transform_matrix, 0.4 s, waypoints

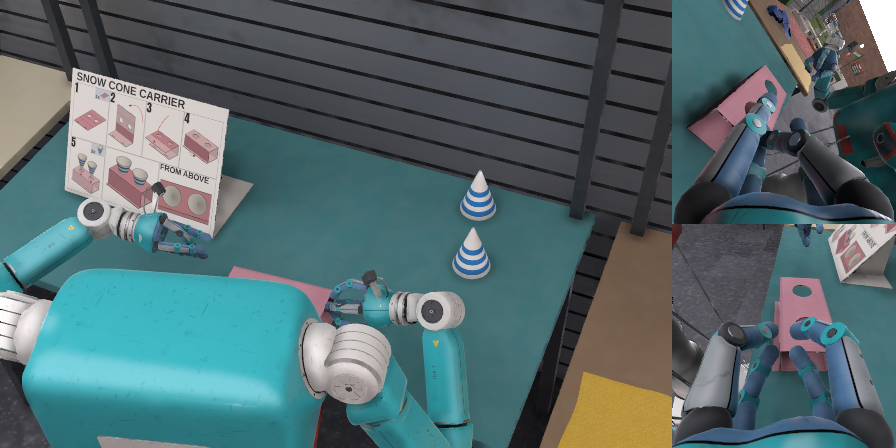R 277 -202 175, 22 92 -31, 69 -38 -62, 19, tips 0 -16 123, 16 0 123, 0 17 123, -16 0 124. L 403 97 182, -8 -99 -15, 14 -16 98, 0, tips 0 -21 110, 18 0 131, 0 -30 133, -18 0 131. Base. Camera -785 -452 1536, 67 15 -72, 15 -99 -7
right matrix: 0.692 0.686 0.223 0.277 0.077 -0.378 0.923 -0.202 0.717 -0.622 -0.315 0.175; gripper: 0.019; thumb: 0.000 -0.016 0.123; index: 0.016 0.000 0.123; middle: 0.000 0.017 0.123; ring: -0.016 0.000 0.124
left matrix: 0.988 0.136 -0.077 0.403 -0.055 -0.162 -0.985 0.097 -0.146 0.977 -0.153 0.182; gripper: 0.000; thumb: 0.000 -0.021 0.110; index: 0.018 0.000 0.131; middle: 0.000 -0.030 0.133; ring: -0.018 0.000 0.131
base: 0.000 0.000 0.000

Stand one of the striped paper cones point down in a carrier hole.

right matrix: 0.692 0.687 0.223 0.276 0.074 -0.375 0.924 -0.202 0.718 -0.623 -0.310 0.213; index: 0.017 0.000 0.123; middle: 0.000 0.016 0.123; ring: -0.016 0.000 0.123
left matrix: 0.968 0.249 0.007 0.400 0.005 0.008 -1.000 0.084 -0.249 0.968 0.006 0.213; thumb: 0.000 -0.021 0.109; index: 0.019 0.000 0.131; middle: 0.000 -0.025 0.132
